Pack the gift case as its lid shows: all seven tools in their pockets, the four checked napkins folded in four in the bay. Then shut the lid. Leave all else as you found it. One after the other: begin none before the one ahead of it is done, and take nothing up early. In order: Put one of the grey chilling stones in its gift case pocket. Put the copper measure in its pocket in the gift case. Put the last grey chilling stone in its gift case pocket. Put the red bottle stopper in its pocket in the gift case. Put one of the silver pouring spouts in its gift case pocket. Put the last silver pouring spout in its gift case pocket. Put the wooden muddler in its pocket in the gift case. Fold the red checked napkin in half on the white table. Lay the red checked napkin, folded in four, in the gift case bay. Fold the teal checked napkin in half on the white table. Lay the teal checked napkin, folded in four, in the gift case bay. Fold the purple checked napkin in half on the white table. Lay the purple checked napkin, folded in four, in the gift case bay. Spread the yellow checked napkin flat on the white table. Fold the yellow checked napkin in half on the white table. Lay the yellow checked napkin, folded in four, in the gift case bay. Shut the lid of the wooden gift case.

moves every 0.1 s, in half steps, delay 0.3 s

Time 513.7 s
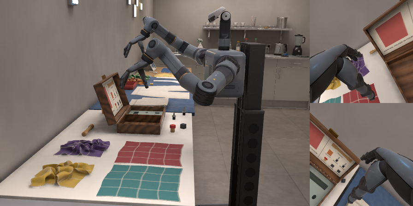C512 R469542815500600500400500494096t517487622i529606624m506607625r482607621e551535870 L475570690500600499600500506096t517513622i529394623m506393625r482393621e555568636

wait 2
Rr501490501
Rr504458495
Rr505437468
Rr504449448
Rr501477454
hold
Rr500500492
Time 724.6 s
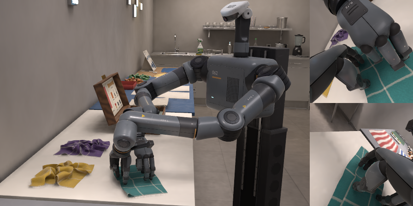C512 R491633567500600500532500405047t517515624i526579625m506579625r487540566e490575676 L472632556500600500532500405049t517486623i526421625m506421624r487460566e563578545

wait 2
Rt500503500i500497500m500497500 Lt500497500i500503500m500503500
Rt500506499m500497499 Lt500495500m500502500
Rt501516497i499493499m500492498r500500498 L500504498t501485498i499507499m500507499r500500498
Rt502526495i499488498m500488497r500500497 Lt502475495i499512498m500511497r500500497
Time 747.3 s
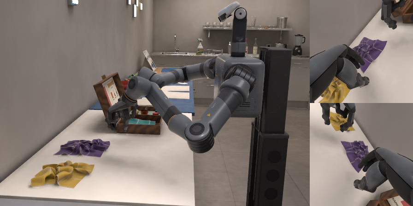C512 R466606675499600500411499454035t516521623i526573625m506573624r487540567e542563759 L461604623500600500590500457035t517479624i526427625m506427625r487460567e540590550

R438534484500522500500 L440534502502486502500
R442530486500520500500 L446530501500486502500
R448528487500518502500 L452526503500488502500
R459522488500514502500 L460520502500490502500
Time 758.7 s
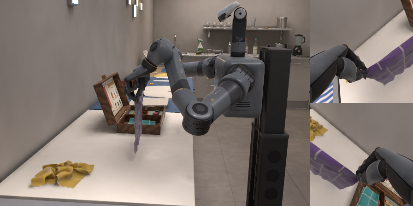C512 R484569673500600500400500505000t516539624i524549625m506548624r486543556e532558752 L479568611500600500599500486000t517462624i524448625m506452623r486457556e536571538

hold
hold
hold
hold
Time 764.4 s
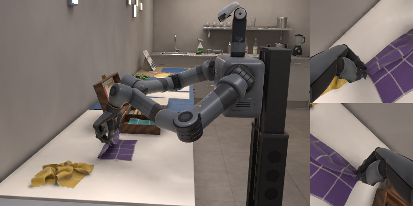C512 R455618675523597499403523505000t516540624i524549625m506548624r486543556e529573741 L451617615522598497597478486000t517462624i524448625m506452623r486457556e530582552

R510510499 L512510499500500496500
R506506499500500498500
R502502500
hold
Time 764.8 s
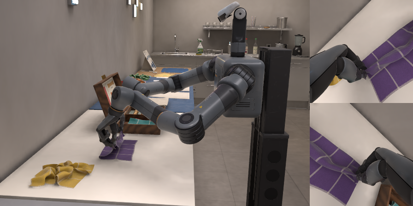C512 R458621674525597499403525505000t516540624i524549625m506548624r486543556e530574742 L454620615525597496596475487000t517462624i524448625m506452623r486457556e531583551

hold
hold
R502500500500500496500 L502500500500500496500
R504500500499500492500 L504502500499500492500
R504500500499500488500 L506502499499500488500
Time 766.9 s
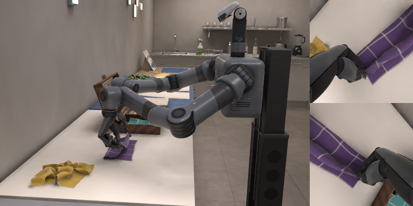C512 R464622674557582497418557505000t515540623i524549625m506549624r486543556e524573735 L461621614557582492581443489000t517462624i524448625m506452623r486457556e524580559

hold
R506500499 L506500499
R510502501e505494512 L512500499
R517502504e508496515 L518502498
R520500504 L520502498
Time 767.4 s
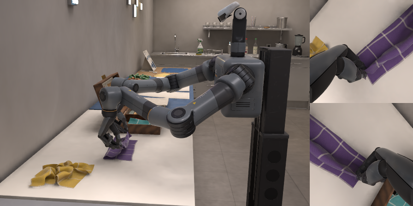C512 R464622674558582497418558504000t515540623i524549625m506549624r486543556e524573734 L461621614557582492581443489000t517462624i524448625m506452623r486457556e524580559

R522504504 L520506498
R520508504 L518508498
R514514503 L514514499
R508516501 L510516499
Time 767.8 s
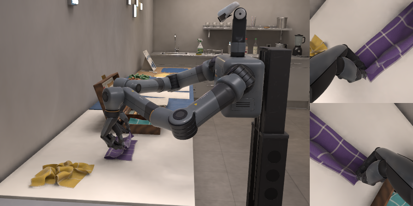C512 R467622674557582497418558504000t515540623i524549625m506549624r486543556e526573737 L464621614557582492581443489000t517462624i524448625m506452623r486457556e526581557

R506514501 L506512499
R504510502 L504508500
L502504500
hold
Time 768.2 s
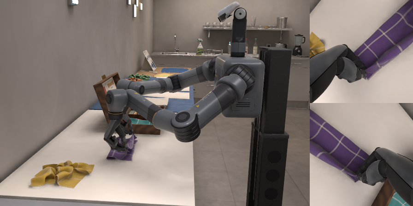C512 R470625675557582497418558504000t515540623i524549625m506549624r486543556e528574739 L467624614557582492581443489000t517462624i524448625m506452623r486457556e528583556

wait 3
R498502500500500502500 L498502500
R494506501 L494506501500500502500
R492508501500500504500 L490508501500500504500
R488508501501500506500 L490508501501500506500
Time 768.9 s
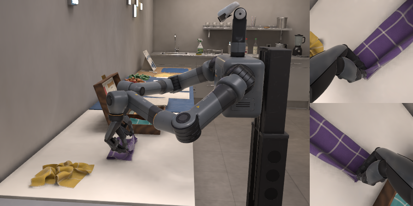C512 R471626675558582497418558504000t515540623i524549625m506549624r486543556e528575739 L467625614557582492581443489000t517462624i524448625m506452623r486457556e529583555

R490508501501500506500 L490508501501500506500
R492506501499500506500 L492506501503500506500
R492504501499500506500 L492504501503500506500
R492502501501500506500 L492502501501500506500
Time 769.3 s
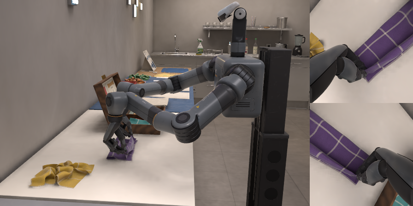C512 R469628675555583497417555505000t515540623i524549625m506549624r486543556e528575739 L465627614555583492583445489000t517462624i524448625m506452623r486457556e529584556

R494502501501500506500 L494502501501500506500
R494502501501500506500 L494502501501500506500
R494504501501500506500 L494502501501500506500
R494502501500500504500 L494502501501500506500
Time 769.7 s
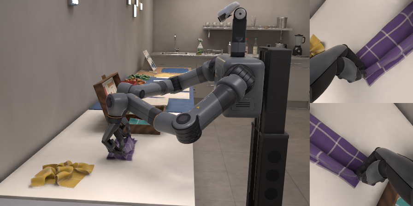C512 R467629675551586497414551504000t515540623i524549625m506549624r486543556e529576739 L463628614551586493585449488000t517462624i524448625m506452623r486457556e529584555

R496502500500500504500 L496502500
R496500500 L496502498500500502500
hold
R500500500 L500500500
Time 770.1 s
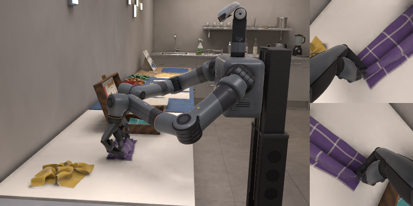C512 R466629676548588498413548505000t515540623i524549625m506549624r486543556e529576739 L462628614547588493587452488000t517462624i524448625m506452623r486457556e530584555

hold
hold
R498488500500500504500 L498488500500500504500
R494476501501500508500 L494476501501500508500
R488462501499500512500 L490464501503500512500
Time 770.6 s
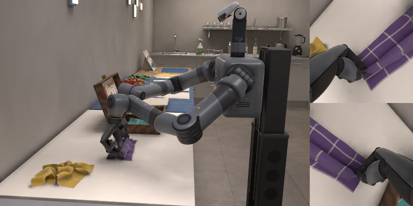C512 R465630676547588498412547505000t515540623i524549625m506549624r486543556e529576739 L461629614547588493587453488000t517462624i524448625m506452623r486457556e530585555

R486456501499502514500 L486456501503500514500
R482454502502502516500 L480452502502500516500e495482490
R478456502502500516500 L476456502502500516500
R470462503502500516500 L470464503504500516500
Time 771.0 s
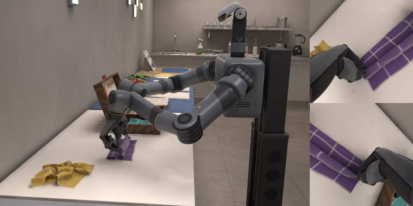C512 R463624676541591498409541505000t515540623i524549624m506549624r486543556e529575741 L460623614541591495590459487000t517462624i524448625m506452623r486457556e530584554

R464470503502500516500 L464470503504500516500
R460474504500500518500 L460474504502500518500
R458476504500500518500 L458476506502500518500
R458480504502500518500 L458482504504500518500
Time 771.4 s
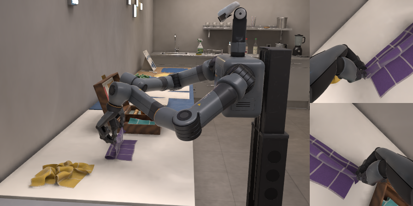C512 R456615676529596499404529506000t515540623i524549624m506549624r486543556e528571741 L452614615528596496595472486000t517462624i524448625m506452623r486457556e528580553

R456486504502500518500 L456486504504500518500
R454498502502500516500 L454498502502500516500
R454510504500500516500 L454510504501500514500
R456518504499500514500e495502492 L456520504503500514500
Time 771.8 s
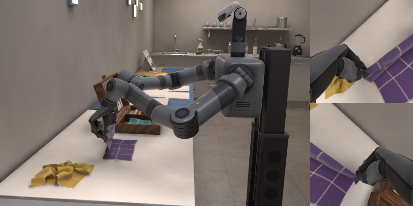C512 R448611677518598499402518505000t515540624i524549624m506549624r486543556e527570741 L444610616517598498597483486000t517461624i524448625m506452623r486457556e527579554

R458522504501500512500 L458522504503500514500
R458522502501500512500 L458524504501500512500
R460526502501500510500 L460526504501500510500
R462532504499500508500 L462530504501500508500
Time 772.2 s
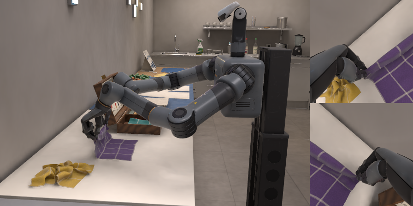C512 R436614678506600500400506506000t515539624i524548624m506549624r486543556e525571738 L433613617506600499599494486000t517461624i524448625m506452623r486457556e525580558

R466534503499500506500 L466534505503500506500
R470538503 L468536503
R470538501500500502500 L470538503
R472536503 L472536503
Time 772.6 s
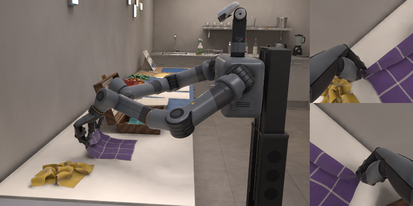C512 R429619679501600500400501505000t515539624i524548624m506548624r486543556e524572734 L425618617501600500599499485000t517461624i524448625m506452623r486457556e523581561

R476532502 L476532502
R482524502 L482526502
R488516501 L488518501
R494508499 L494508501
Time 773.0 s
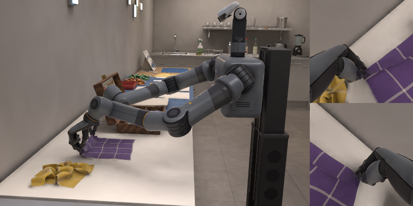C512 R422628679501600500400501505000t515539624i524548624m506548624r486543556e522575728 L418627618501600500599499485000t517461624i524448625m506452623r486457556e521582568

hold
hold
hold
R500500502
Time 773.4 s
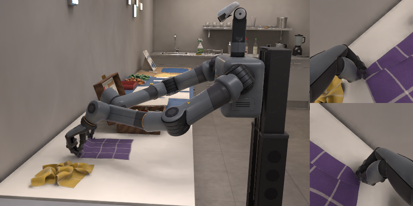C512 R420631679500600500400500505000t515539624i524548624m506548624r486543556e521576726 L416630618500600500599500485000t517461624i524448625m506452623r486457556e520582570

hold
hold
R500500502
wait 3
Rt504523490i499489495m500492495r500500501 Lt503476489i499513494m500506496r500501501
